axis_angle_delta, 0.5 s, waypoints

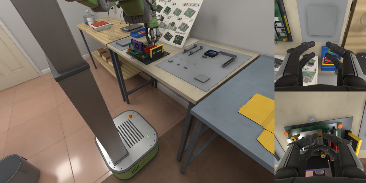R 431 102 871, 0 0 -100, -16 -99 0, 10, tips 18 -13 146, 18 13 146, -18 4 144, -18 -7 144. L 460 398 952, 0 0 -100, 4 100 0, 28, tips 18 22 146, 18 -22 147, -18 -23 147, -18 22 146. Base. Camera -132 -549 1193, 37 65 -66, 80 -59 -13

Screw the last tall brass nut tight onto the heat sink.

right position: 1.4 1.5 0.0; rotation: 0.00 0.00 -1.00 68.6; gripper: 0.0; thumb: 0.0 1.1 -0.4; index: 0.0 -1.8 -0.8; middle: 0.0 -1.2 -0.6; ring: 0.0 1.2 -0.5
left position: 0.1 0.0 0.0; gripper: 2.7; index: 0.0 0.1 0.0; middle: 0.0 0.0 0.0; ring: 0.0 -0.1 0.0
base: 0.0 0.0 0.0
